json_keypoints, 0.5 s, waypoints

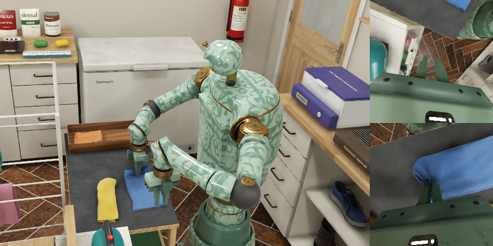R 408 -78 14, 0 5 -100, -1 100 5, 6. L 402 295 169, -1 0 -100, -99 -17 1, 20. Base. Camera 712 1372 1132, -28 -82 -50, -96 28 8
{"right": {"points": [407.4, -84.1, 133.4, 407.7, -91.0, 12.8, 407.4, -64.7, 14.2]}, "left": {"points": [402.5, 295.8, 288.8, 382.1, 292.1, 168.9, 421.4, 298.9, 168.6]}, "base": [0.0, 0.0, 0.000]}

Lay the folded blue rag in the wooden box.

{"right": {"points": [407.5, -79.5, 132.0, 407.7, -85.0, 11.5, 407.5, -61.6, 12.7]}, "left": {"points": [403.1, 296.3, 288.5, 382.5, 292.5, 168.6, 421.8, 299.4, 168.3]}, "base": [-0.1, 0.0, 0.000]}
